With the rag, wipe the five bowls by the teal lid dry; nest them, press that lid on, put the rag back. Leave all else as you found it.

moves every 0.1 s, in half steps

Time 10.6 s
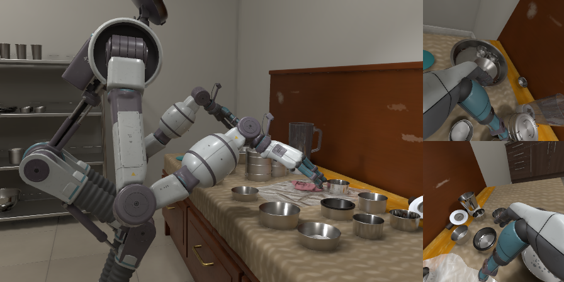C510 R577577555561567541548509413119t521486652i530630654m506630655e442588503 L532554721579556475497463407119t521513652i530370654m506370654e403592697

hold
B498498505
B492494517
B484487534
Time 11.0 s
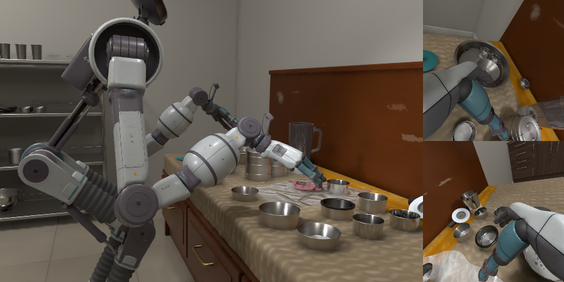C510 R577578559560568543551509414119t521486652i530630654m506630655e443588503 L527555723580556478500463407119t521513652i530370654m506370654e400591696

B477481549
B472476561
B470472568
B469471570
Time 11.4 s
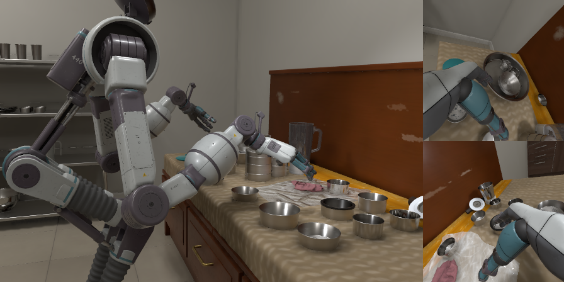C510 R573577580551567553566509425119t521486652i530630654m506630655e450588500 L493554732583556493517463409119t521513652i530370654m506370654e376591684

B470473568
B472476561
B477480550
B484486536
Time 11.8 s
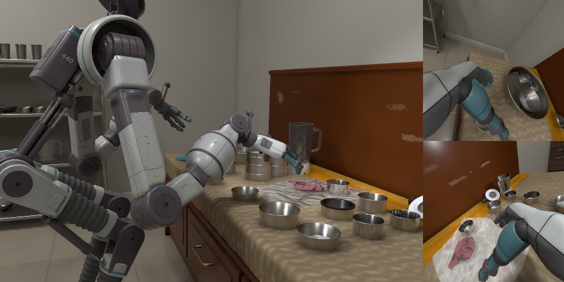C510 R565577598542567561577509437119t521486652i530630654m506630655e458588499 L461554735583555507532463413119t521513652i530370654m506370654e352592666

B492493519
hold
hold
hold
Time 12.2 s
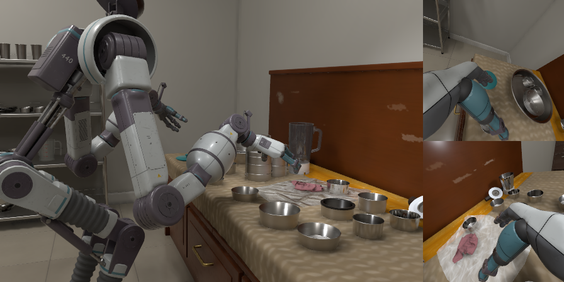C510 R564577600541568562578509439119t521486652i530630654m506630655e460588499 L458554735583556508534463413119t521513652i530370654m506370654e348592662

hold
hold
hold
hold
R511500509495492495500t500502501i500498501m500498500 Lt500498501i500502501m500502500
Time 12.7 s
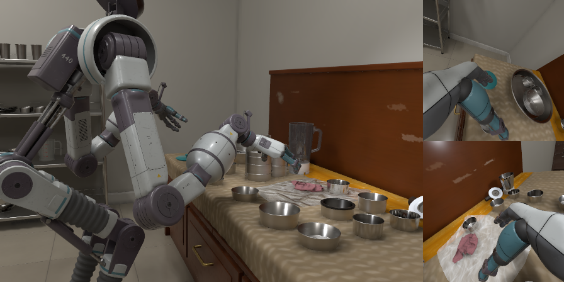C510 R564577600541567562578509439119t521486652i530630654m506630655e460588499 L457554735583556508534463413119t521513652i530370654m506370654e348592662

R520498519487484492500t500505501i500495501m500494500 Lt500496501i500505501m500505500
R527498528481478489500t500508501i500492501m500491500 Li500504501
R530498530481476488500t500510501i500490500m500490500e555472481 Lt500495501i500505500m500505500
R532498530480474485500t500511500i500490500m500489500e557468479 Lt500494500i500505500m500505500
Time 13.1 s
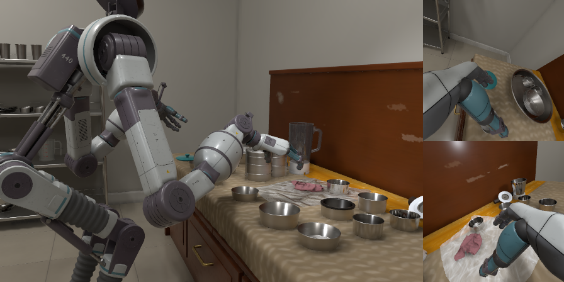C510 R569577605537572559587496450106t522495653i530621655m506622654e469584496 L457554735583556509534463413113t522509653i530376655m506375654e348591662

R532496530480474485500t500511500i500490500m500489500e557468483 Lt500494500m500505500
R532498532479474487500t500511500i500490500m500489500e554468485 Lt500496500i500504500m500505500
R532498532481474488500t500511500i500489500m500489500e556466487 Lt500495500i500504500m500505500
R532496532482474486500t500511500i500489500m500489500 Lt500495500i500504500m500505500
